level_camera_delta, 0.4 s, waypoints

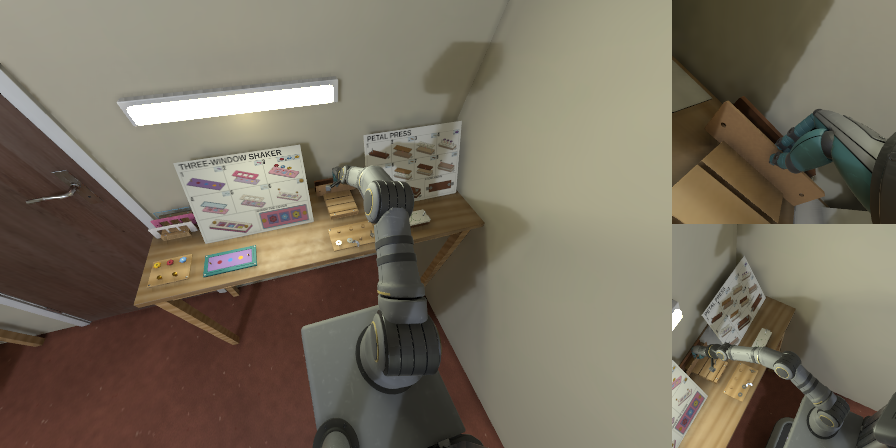R 2 651 731, -6 97 23, -25 -24 94, 0, tips 12 32 105, 18 44 106, 3 45 105. Base. Camera 1543, 0 79 61, 100 0 0

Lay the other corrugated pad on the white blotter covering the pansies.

R510430480497508510499t501512496i499493498m500499500 B500500500
